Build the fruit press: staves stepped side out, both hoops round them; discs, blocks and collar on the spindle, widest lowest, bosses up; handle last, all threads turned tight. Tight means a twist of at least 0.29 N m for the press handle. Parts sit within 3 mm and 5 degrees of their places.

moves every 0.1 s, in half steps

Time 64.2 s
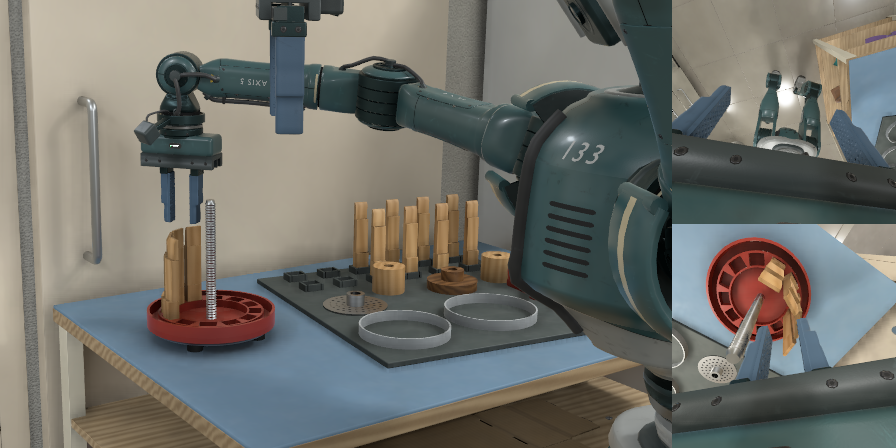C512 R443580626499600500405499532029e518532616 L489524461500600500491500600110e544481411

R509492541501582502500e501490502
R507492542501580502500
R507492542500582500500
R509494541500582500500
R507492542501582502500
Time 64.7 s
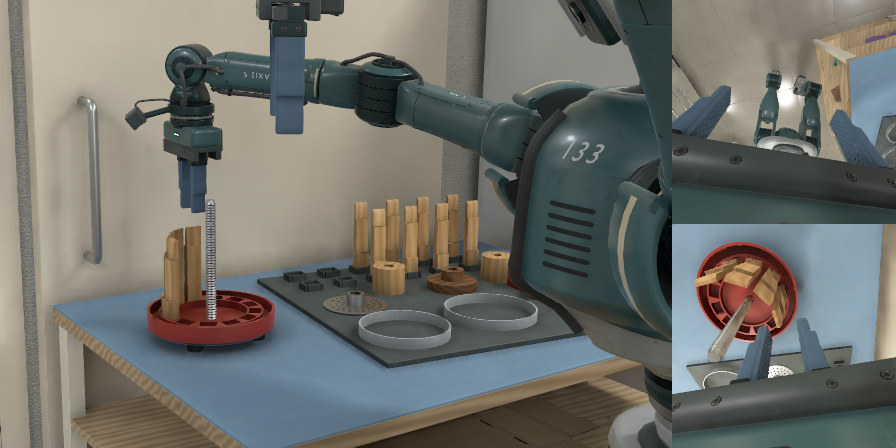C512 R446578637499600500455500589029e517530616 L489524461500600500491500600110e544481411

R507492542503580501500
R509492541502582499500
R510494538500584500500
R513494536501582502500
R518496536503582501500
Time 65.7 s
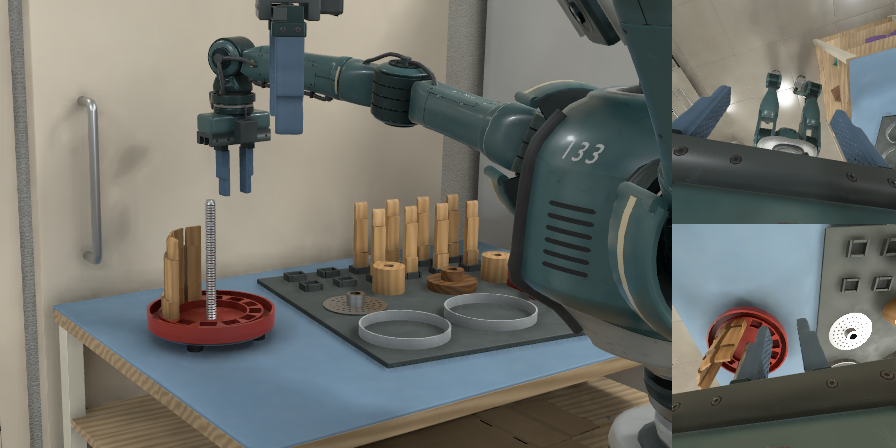C512 R462576660500600501584499554029e526531622 L489524461500600500491500600110e544481411

R596512552501582502500
R596510552501582502500
R598510553501584502500
R596510552500582500500
R596512552500582500500
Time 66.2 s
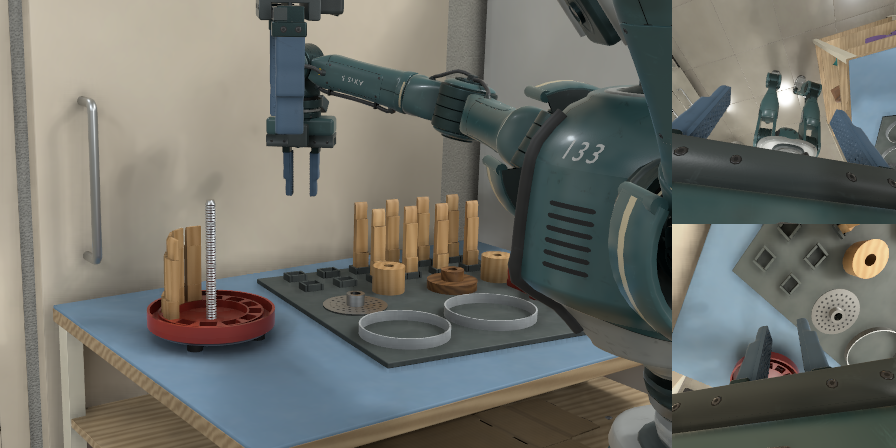C512 R489579675500600501598500479029e549538633 L489524461500600500491500600110e544481411

R596510552500582500500
R596510552501582502500
R593510551501580502500e540530503
R590510550500578500500e534530499
R566516536500558500500
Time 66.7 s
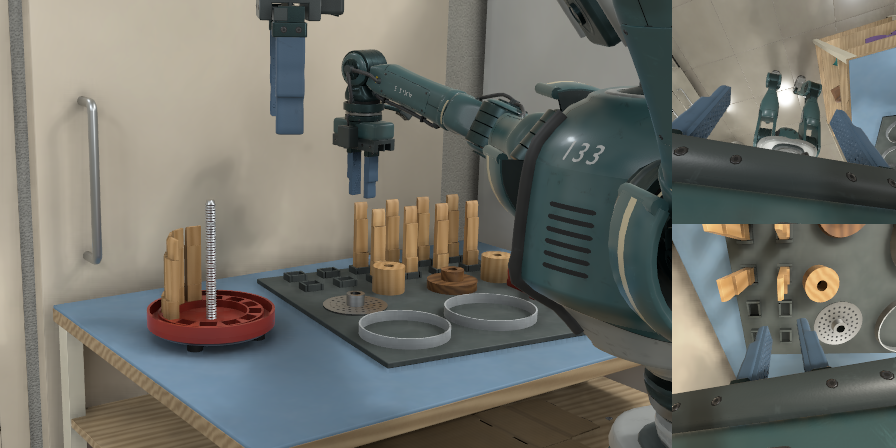C512 R514582689499600500556500417029e562547635 L489524461500600500491500600110e544481411

R536526519501532497500
R514526508
R504514503500502500500
hold
hold
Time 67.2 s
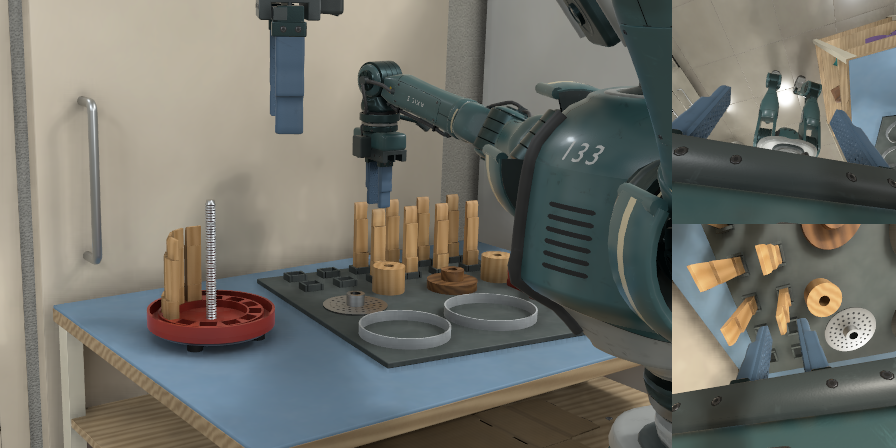C512 R519587692500600500543500410029e565549635 L489524461500600500491500600110e544481411

hold
hold
R499518503
R500536504498498501500
R500540504
R501532502500500500471
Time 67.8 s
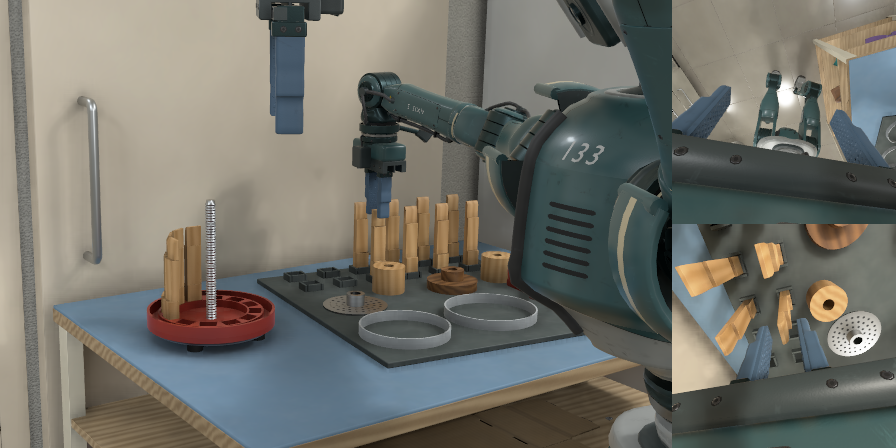C512 R519592692500600499544499410029e565549635 L489524461500600500491500600110e544481411

R500518500
hold
hold
hold
hold
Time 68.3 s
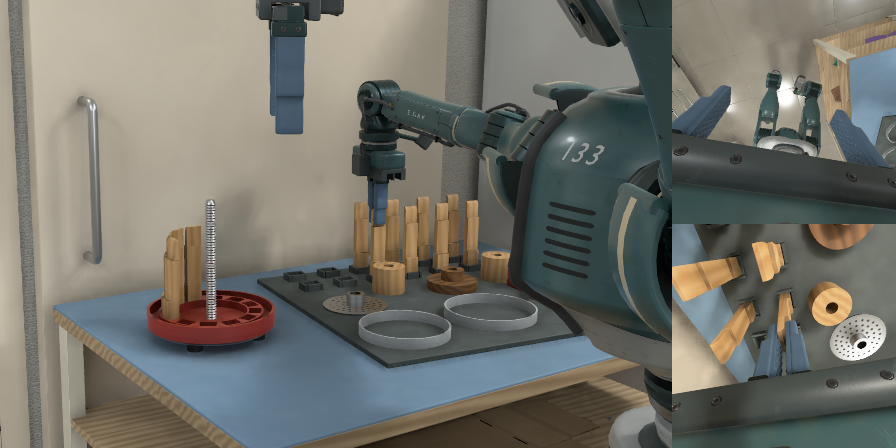C512 R519595692500600500544500410006e566549635 L489524461500600500491500600110e544481411

R500496500
R499476498
R492456493500492500500
R472462479503464501500
R452482463504434503500e497506499
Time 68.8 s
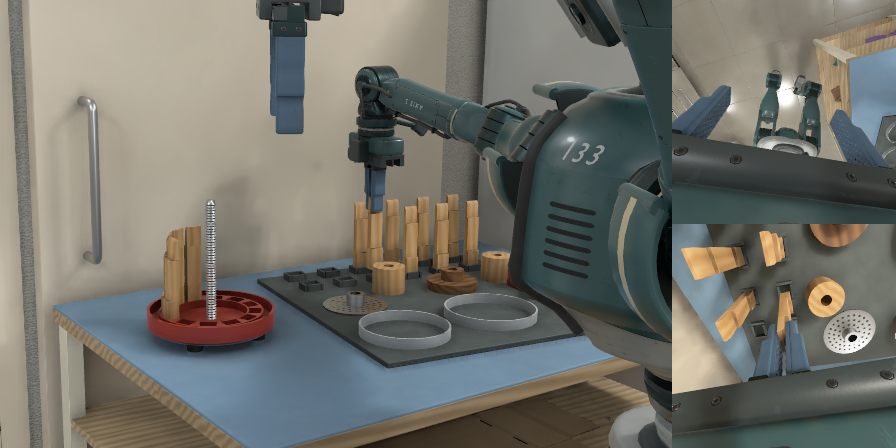C512 R516588690499600500555501416006e565548635 L489524461500600500491500600110e544481411

R442494454504420503500
R437494453504418503500
R439494452505418502500
R436494451506416503500
R437494453504418503500
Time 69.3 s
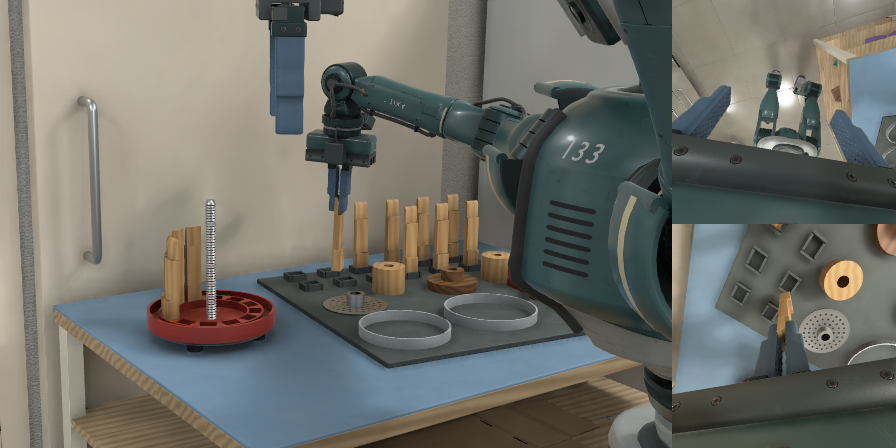C512 R500586677495600504597506478006e563548635 L489524461500600500491500600110e544481411

R439494452504418503500
R438494450502418503500
R437494448501416506500
R438494450498418505500
R438494447497418506500
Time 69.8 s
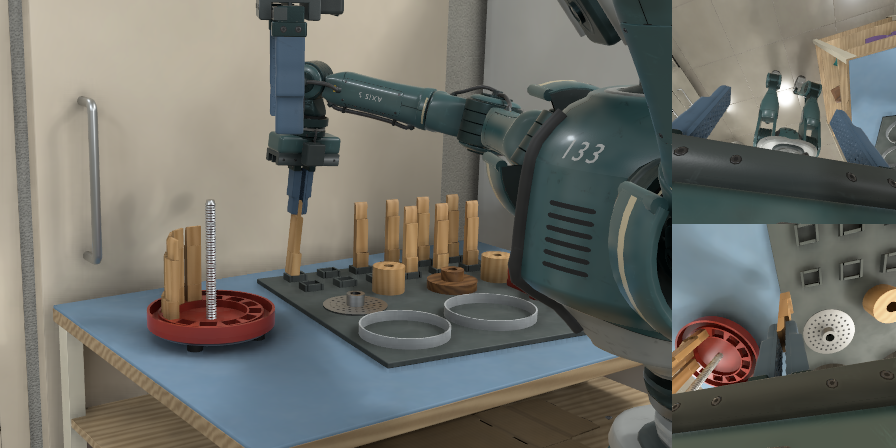C512 R483585664489599500584509553006e556543634 L489524461500600500491500600110e544481411

R439494449497420506500
R439492449497418506500
R439492449498418505500e450470485
R441494448498420505500e446468482
R442496450497428506500
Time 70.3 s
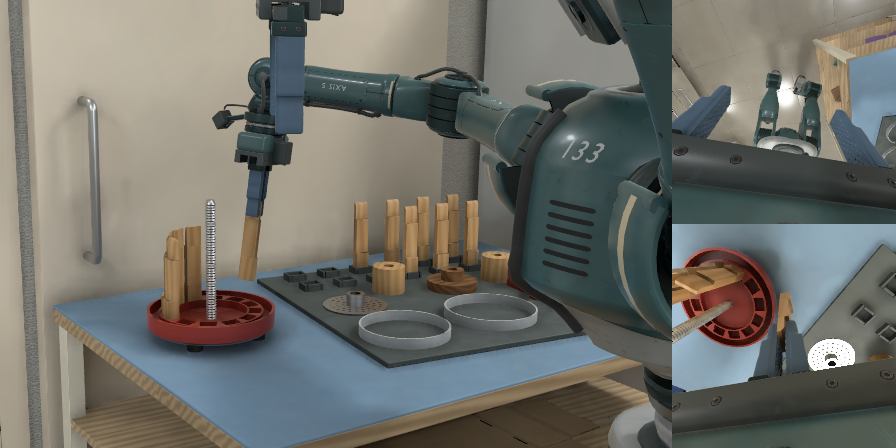C512 R466583649488599488523514596006e543535631 L489524461500600500491500600110e544481411

R448504453498444505500
R460510461499468503500
R472512470
R484510484
hold
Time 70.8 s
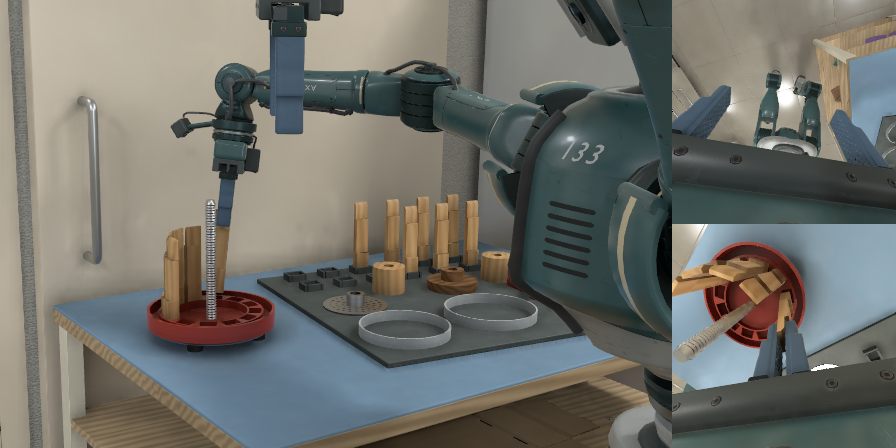C512 R456585640489598484496515599006e534533627 L489524461500600500491500600110e544481411

hold
hold
R500500500499500503500
R498500501
R498504501499500503500
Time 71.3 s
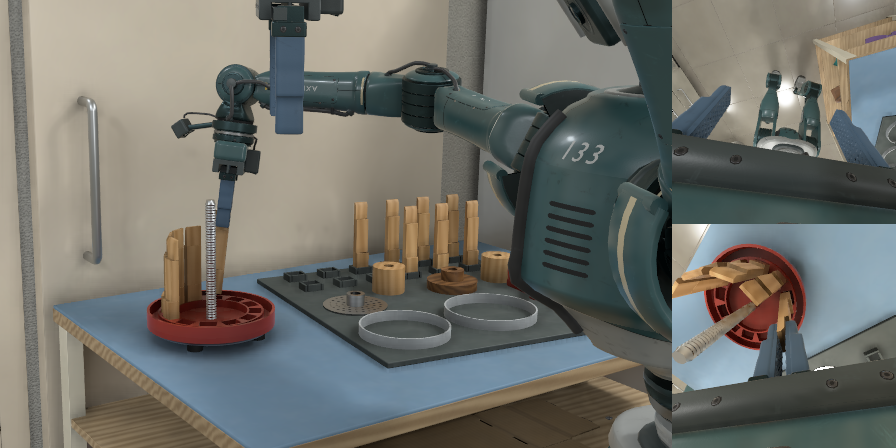C512 R456585640488598484496516599006e534533627 L489524461500600500491500600110e544481411

R500508500
R500510500
R501508502
R504506503
R506504503503500498500
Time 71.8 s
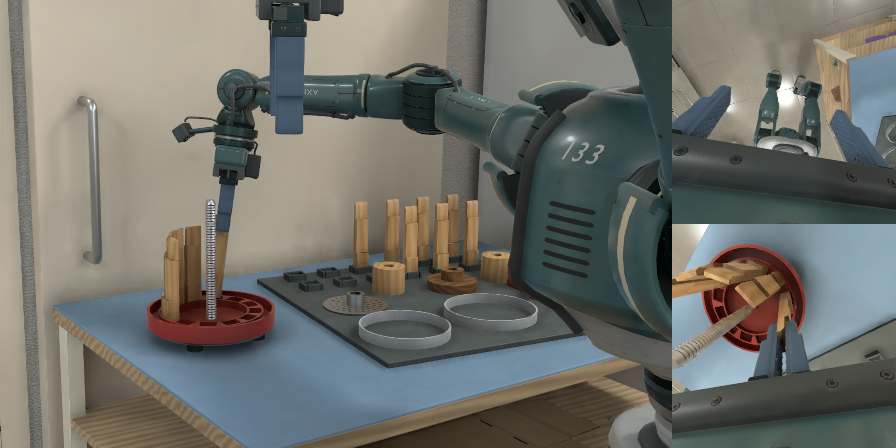C512 R456587640487598484496516599006e535534628 L489524461500600500491500600110e544481411

R498504497509500492500
R489504485517500486500
R486508480521500484500
R486508480518500487500
R490508487511500491500
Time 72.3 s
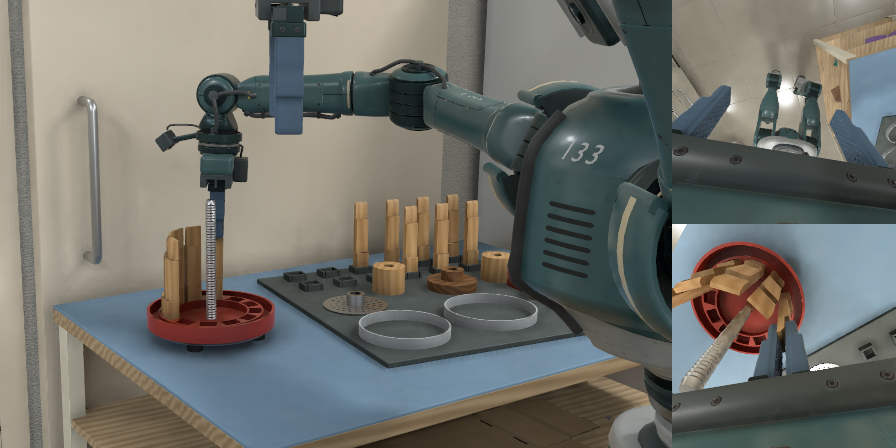C512 R454589637497600498497502600006e529532624 L489524461500600500491500600110e544481411

R494506494
hold
R499500498
hold
hold
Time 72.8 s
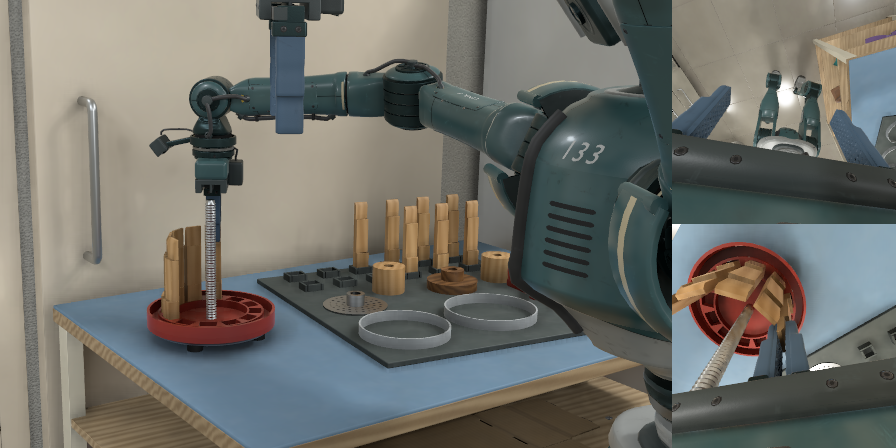C512 R453590636499600500497500600006e528532623 L489524461500600500491500600110e544481411

hold
hold
R500500500500500500520
hold
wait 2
R500500500
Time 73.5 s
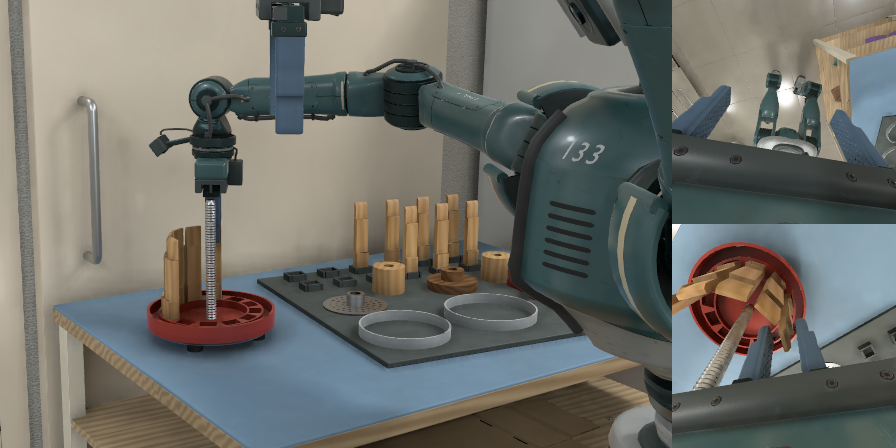C512 R453590636499600500497500600026e528532623 L489524461500600500491500600110e544481411

hold
R500486500
R500462500
R509454509499514503534
R524466523499542503500
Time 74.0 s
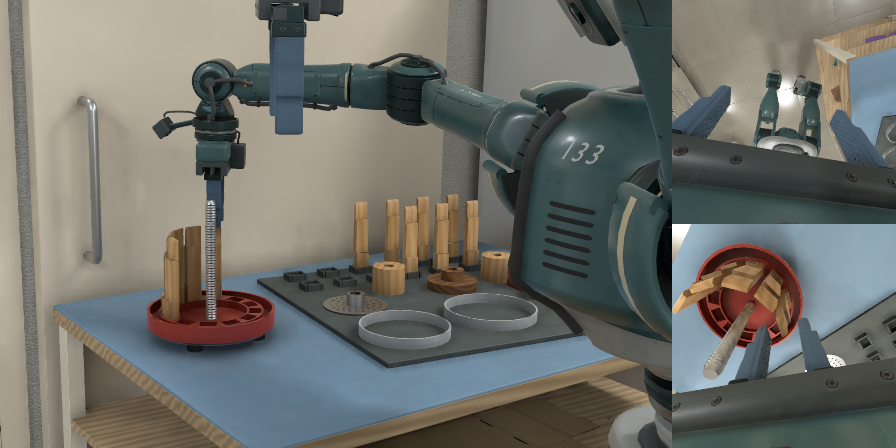C512 R455582637498600500505501600036e529530624 L489524461500600500491500600110e544481411

R535482538497566504500
R539490545496576505500
R543494544496580505500e548506521
R544494546497582504500
R544494546497584504500
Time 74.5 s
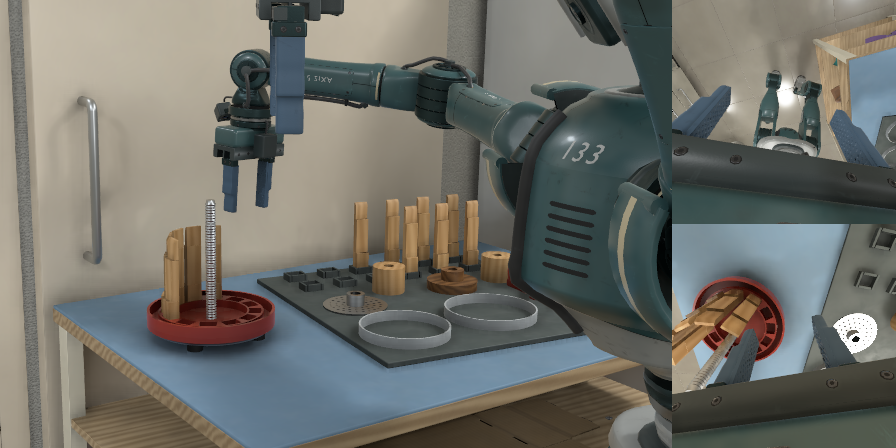C512 R466580650494600499571505570060e540532629 L489524461500600500491500600110e544481411

R544494546496582505500
R543494547497582506500
R544494549498582505500
R543494547497582504500
R544496546496582505500
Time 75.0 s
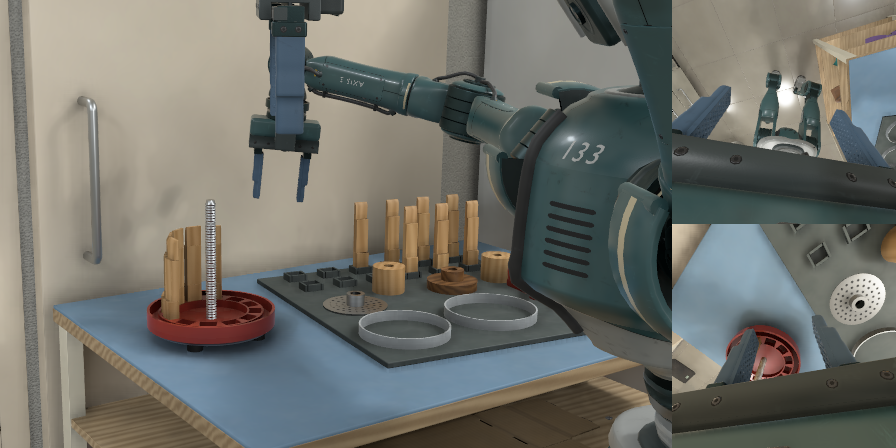C512 R478578663490599502599510500060e550538633 L489524461500600500491500600110e544481411

R546498550498576505500
R551500554499570503500
R559502561499562503500
R571506577502558503500
R584512588502560503500
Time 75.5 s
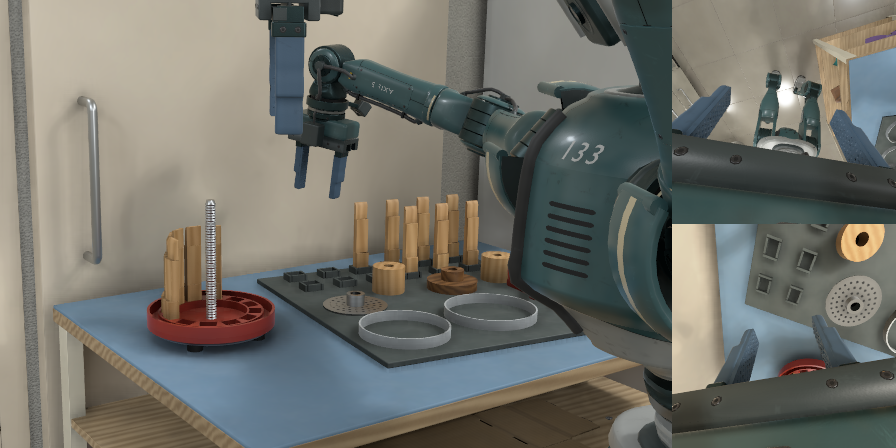C512 R494579680489599508580514442060e559544635 L489524461500600500491500600110e544481411

R588512591502560503500e516524500
R587512589504560503500
R577512580503554501500
R559518563503540501500
R529526539503522501500
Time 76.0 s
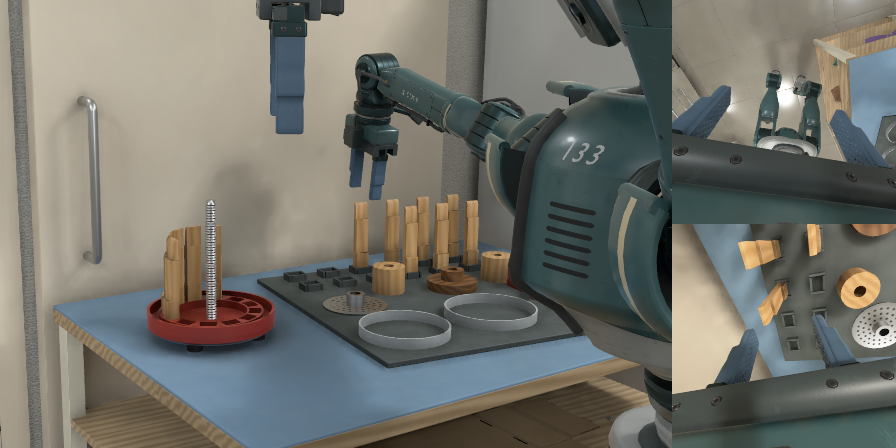C512 R514584701492599513545516412060e561547635 L489524461500600500491500600110e544481411

R507524517
R500510504
R500502500502500499500
hold
hold
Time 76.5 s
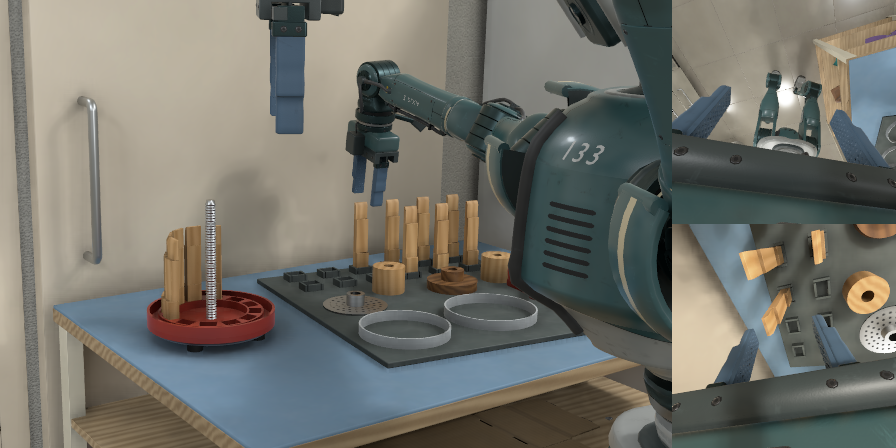C512 R514586702492599514543516411060e561547635 L489524461500600500491500600110e544481411

R497520504
R495538507498500501500
R497540506
R497532504500500500460
R499518503500500500460
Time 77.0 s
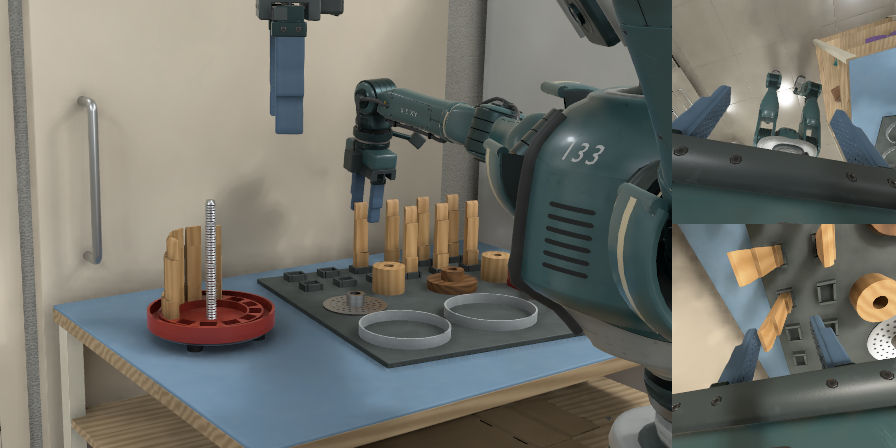C512 R513595703492599514543516411051e561547635 L489524461500600500491500600110e544481411

R498506501500500500460
R500500500500500500460
R500500500500500500463
hold
hold
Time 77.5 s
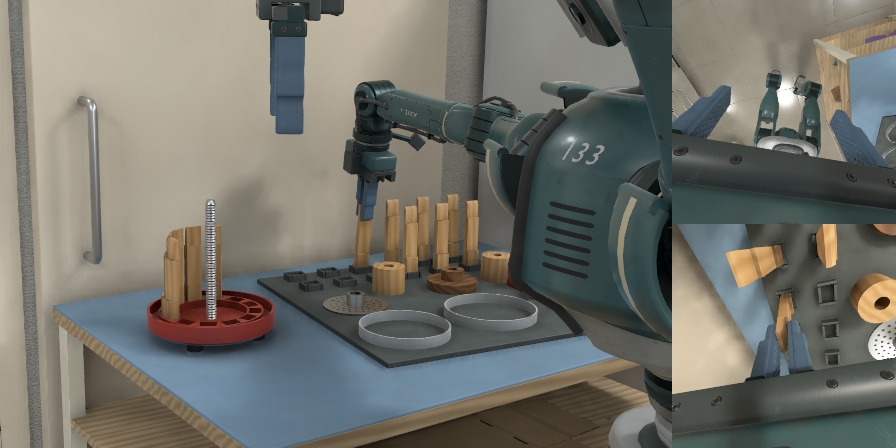C512 R513595703492599514543516411007e560547635 L489524461500600500491500600110e544481411

hold
hold
hold
R499496498
R500476496
R500460488500494500500
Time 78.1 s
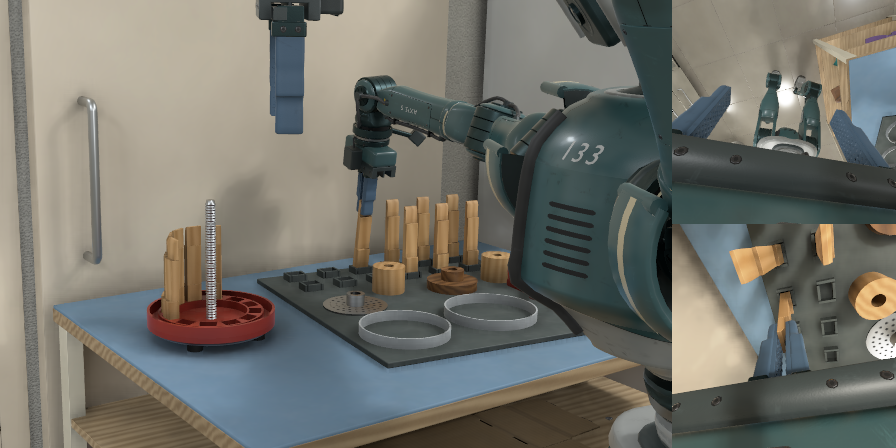C512 R513591703492599514543516411006e561547635 L489524461500600500491500600110e544481411

R489466472497466499500
R477484455497436499500
R468494447497422499500e515520498
R469496444497418499500e509518500
R466496443496418500500e503510498
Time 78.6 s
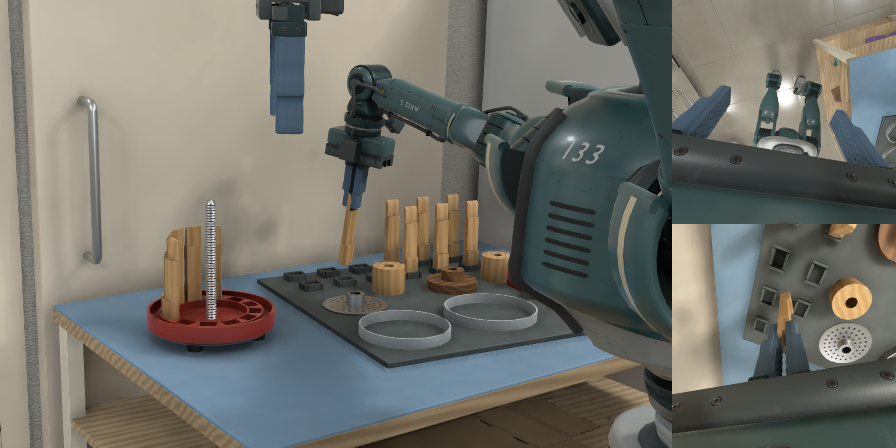C512 R507587690486599506588515454006e564551635 L489524461500600500491500600110e544481411

R469498444496420500500
R468496442496418500500
R470496443497420499500
R470496443497420499500
R471496445496420500500
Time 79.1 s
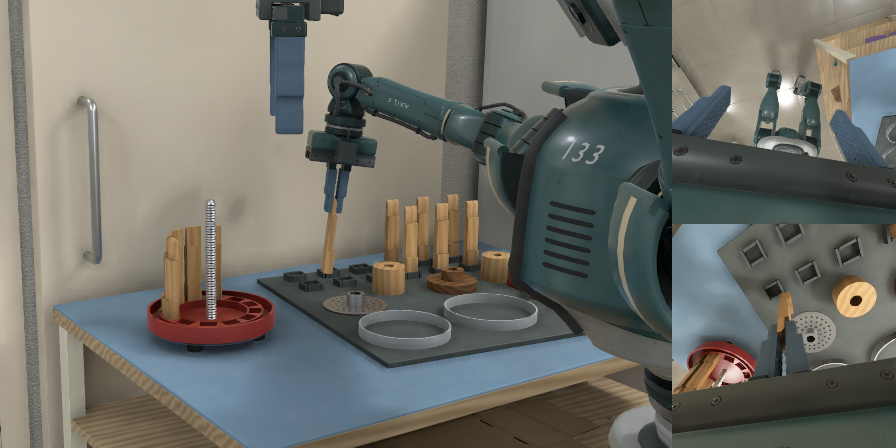C512 R498586674487599493595514527006e564550635 L489524461500600500491500600110e544481411

R471494445496418500500
R473496444497418499500
R473496444499418498500
R472496447498418497500
R472496447498418497500
